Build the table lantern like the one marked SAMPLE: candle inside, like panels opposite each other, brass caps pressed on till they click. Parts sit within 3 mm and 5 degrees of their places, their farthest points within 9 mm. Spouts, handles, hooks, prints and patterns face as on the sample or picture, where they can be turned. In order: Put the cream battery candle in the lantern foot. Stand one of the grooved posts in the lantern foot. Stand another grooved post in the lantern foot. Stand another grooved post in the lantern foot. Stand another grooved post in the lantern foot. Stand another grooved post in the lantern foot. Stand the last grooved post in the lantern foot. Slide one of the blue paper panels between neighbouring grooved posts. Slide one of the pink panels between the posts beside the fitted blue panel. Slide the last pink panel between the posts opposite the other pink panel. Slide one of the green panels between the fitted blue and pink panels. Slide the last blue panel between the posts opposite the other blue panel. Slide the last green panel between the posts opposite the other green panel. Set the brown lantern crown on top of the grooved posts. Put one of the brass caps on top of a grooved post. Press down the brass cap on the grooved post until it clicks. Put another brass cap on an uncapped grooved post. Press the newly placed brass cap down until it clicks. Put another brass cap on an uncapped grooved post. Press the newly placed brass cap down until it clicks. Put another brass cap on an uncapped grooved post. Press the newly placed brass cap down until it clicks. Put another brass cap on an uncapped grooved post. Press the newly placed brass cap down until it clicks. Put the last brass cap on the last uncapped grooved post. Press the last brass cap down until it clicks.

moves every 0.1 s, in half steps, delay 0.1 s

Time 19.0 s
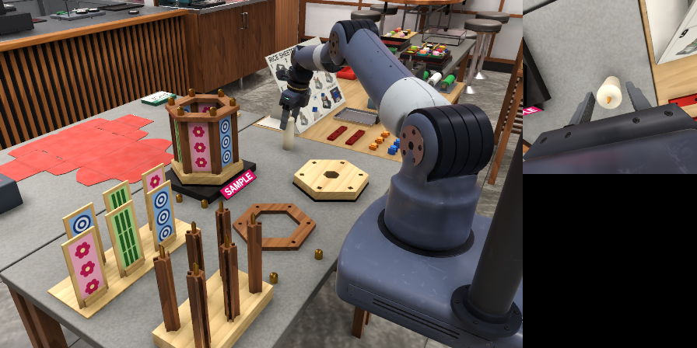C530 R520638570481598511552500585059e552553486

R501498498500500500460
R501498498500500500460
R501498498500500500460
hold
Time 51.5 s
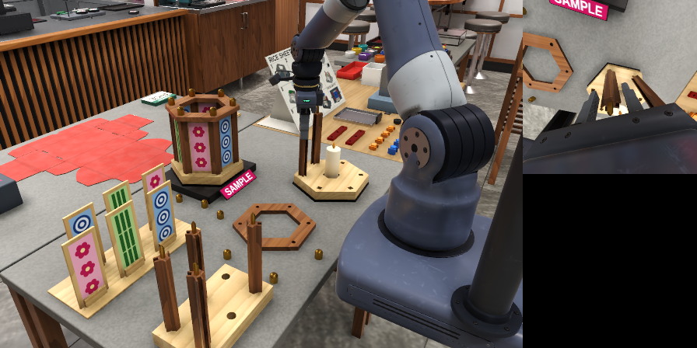C530 R528620510500600501500499600044e553503453

R501430498
R500408496500498500506
R495410485500494500500
R488424470500488500500
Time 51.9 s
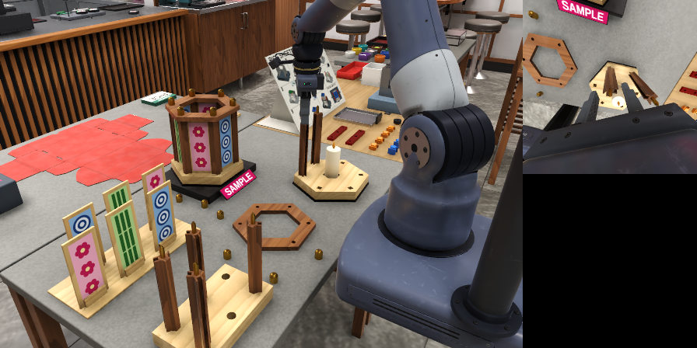C530 R528606510500600501500499600045e555498447

R476458446500484500500
R465486423500482500500
R458500407500478500500
R457502400500476500500
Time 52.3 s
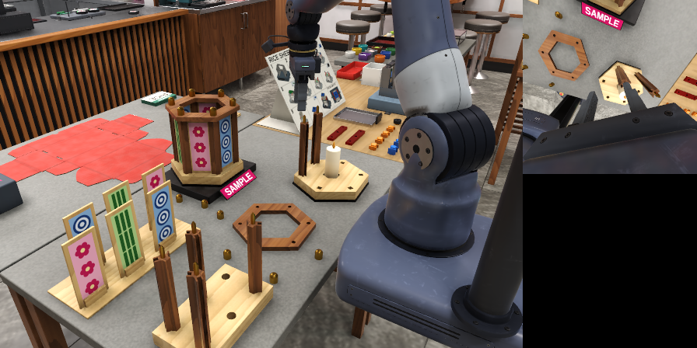C530 R523596499500600501489499599050e557492436

R455504399498476499500
R455504399498476499500
R455504399500476500500
R455502399499476502500
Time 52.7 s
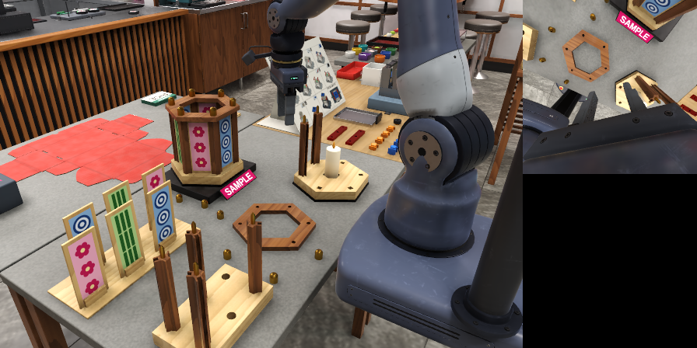C530 R513597477500600501471499596050e556488424

R455504399497476501500
R455504399498476499500
R455504399500476500500
R457504400499478502500
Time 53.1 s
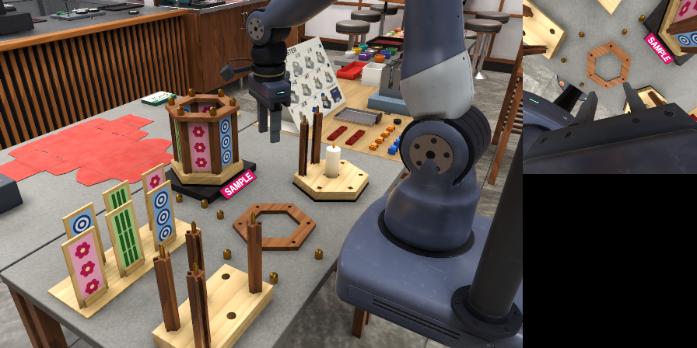C530 R503597455500600501454499589050e556486415

R453502399497476501500
R454502401498476499500
R452504401500476500500
R455504399499476502500
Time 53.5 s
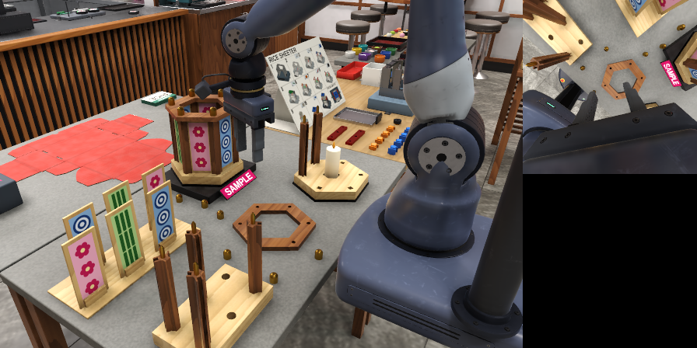C530 R493598433500600501439499579050e554485409

R454504401497476501500
R452504401498476499500
R452504401498478499500
R454504401499478502500
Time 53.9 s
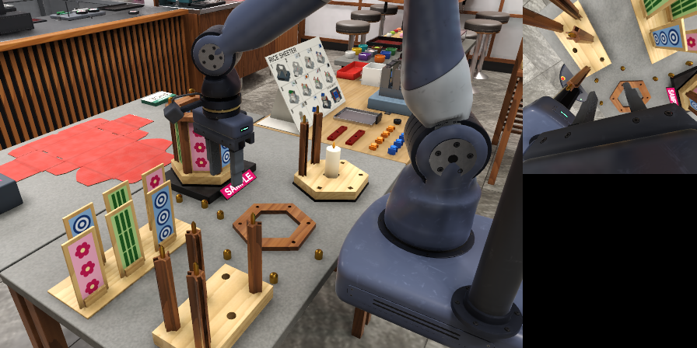C530 R483599412500600501426499567050e548487403

R459506412499478502500
R465510429497482501500
R477514453497488501500
R488516474
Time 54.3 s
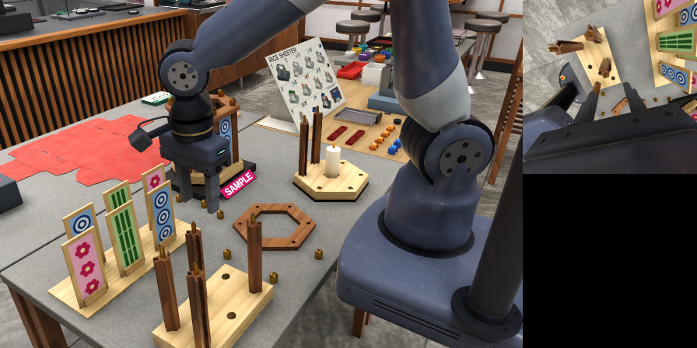C530 R475601392500600501416499555050e541489397

R497512490500498500500
R499506497
hold
R501500503
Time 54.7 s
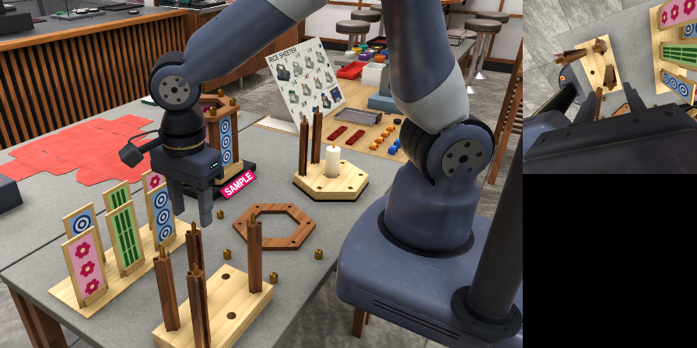C530 R473603388500600501415499552050e538491396

hold
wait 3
R503500503
hold
R503498503
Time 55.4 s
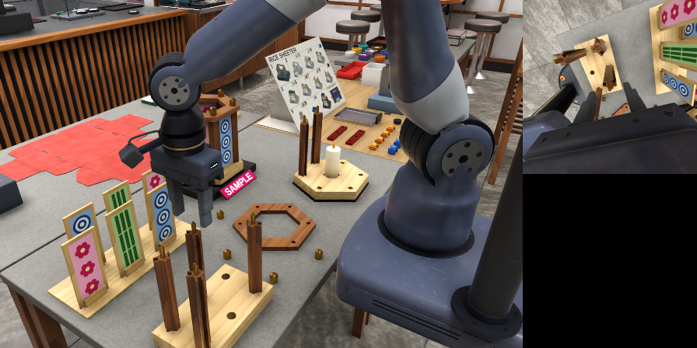C530 R473604389500600501415499552050e537491396

hold
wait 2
R502512501
R502524501
R501542498497500501500
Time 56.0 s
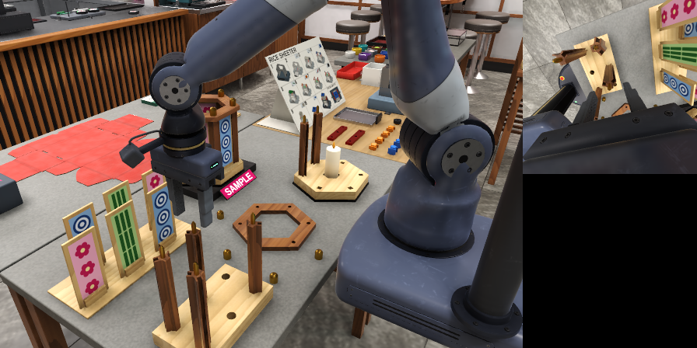C530 R473604389500600501415499552050e537491396

R501552498
R500554500
R502542501
R502528501
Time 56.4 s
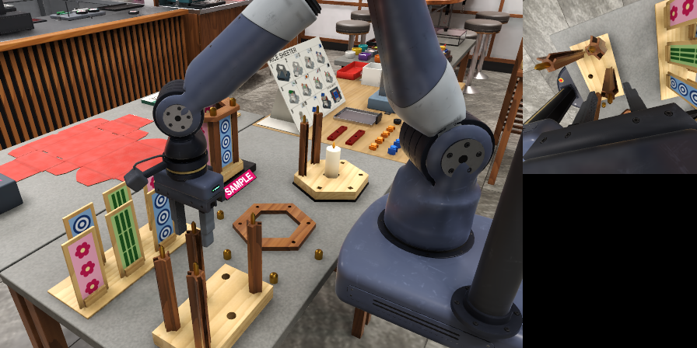C530 R473615389499600500415500552050e530494395

R502516501
R502506501
hold
hold
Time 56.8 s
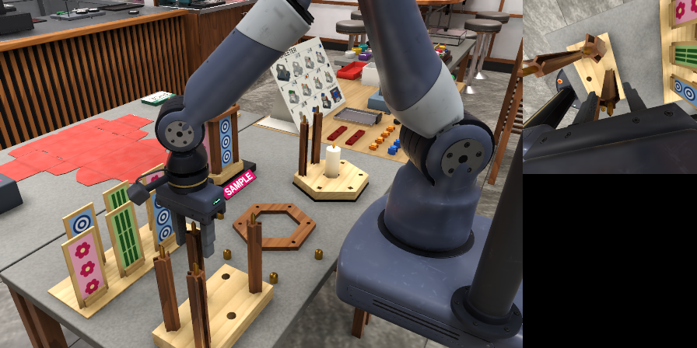C530 R473620389499600500415500552050e527496395

R502498501500500500460
R502498501500500500460
R502500501500500500460
R502500501500500500463
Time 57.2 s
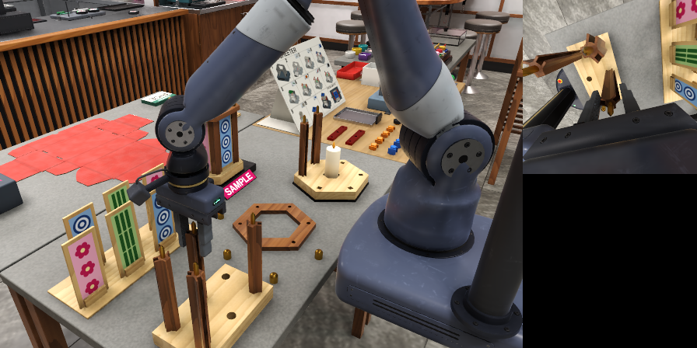C530 R473620388499600500415500552033e527496395

hold
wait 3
R501486503
R503468503498502499500
R506442507497504501500
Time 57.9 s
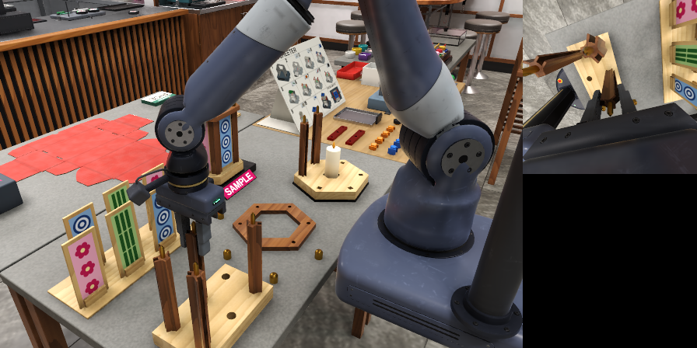C530 R473619388500600500415500552031e528496395

R513426516500506500500
R531436537500510500500
R548456559500516500500
R561478575500518500500
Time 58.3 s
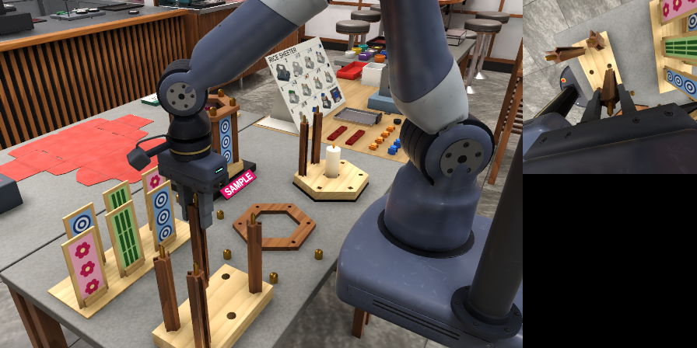C530 R476606392499600499418500557031e539490398

R566492581503518499500
R567500581503518499500
R571500585501520498500
R569498584500520500500
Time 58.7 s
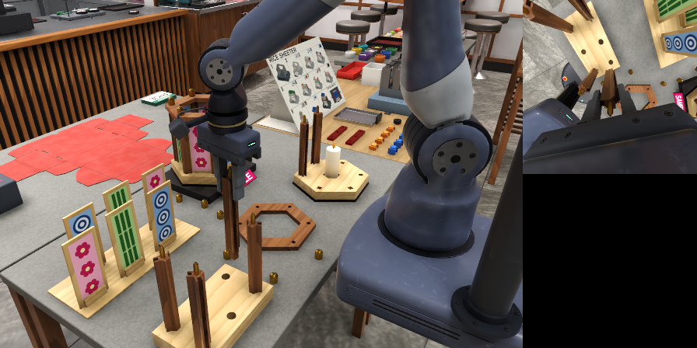C530 R489603409499600500426500567031e550486403

R569500584500518500500
R569500584501518498500
R568500586503520499500
R567498583503518499500
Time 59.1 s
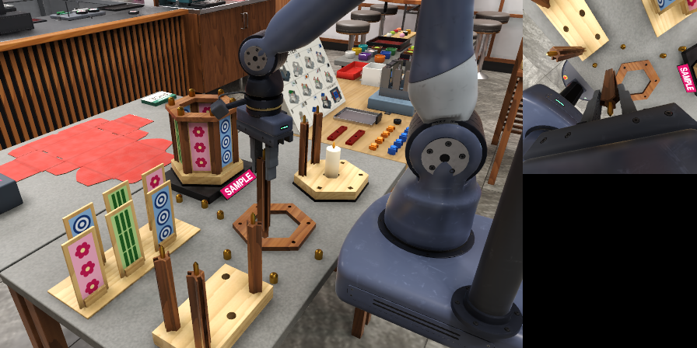C530 R504603427500600499437501577031e559484407

R567500581501518498500
R567500583500520500500
R567500583502520501500
R568500586503518499500
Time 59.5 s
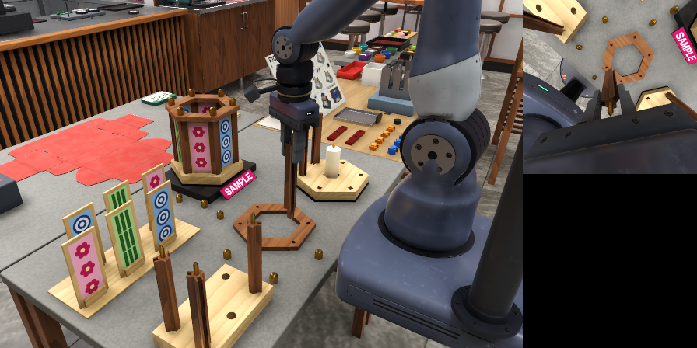C530 R518603445499600499449501586030e564483409

R568500586503518499500
R568500586501520498500
R566500585501520498500
R566500585501518498500
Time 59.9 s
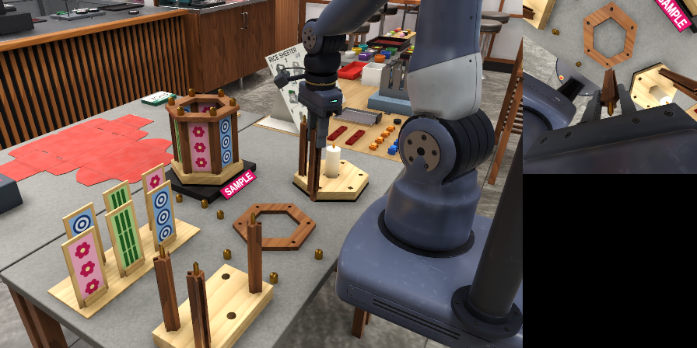C530 R533603463499600500461500592030e566484414

R568500586503518499500
R568500586503518499500
R566500585501518498500
R566500585500520500500
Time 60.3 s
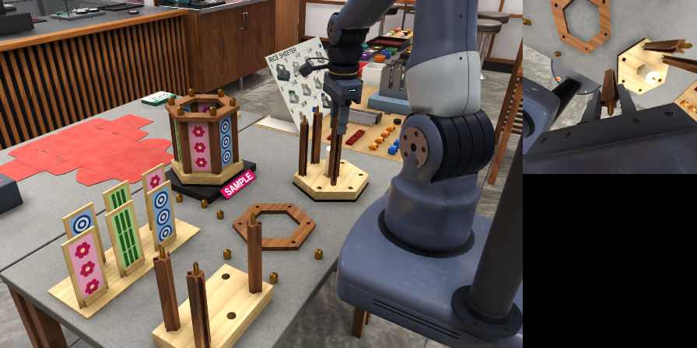C530 R548603481500600500475500597030e568486424

R566500585502520501500
R568502586503520499500
R564506580501518498500
R550520566501516498500
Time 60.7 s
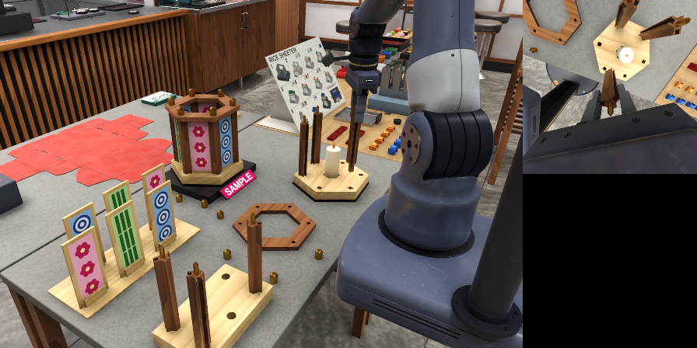C530 R562603500499600500489500599030e571490436

R536534546501512498500
R520532525
R507524509502502501500
R501516503
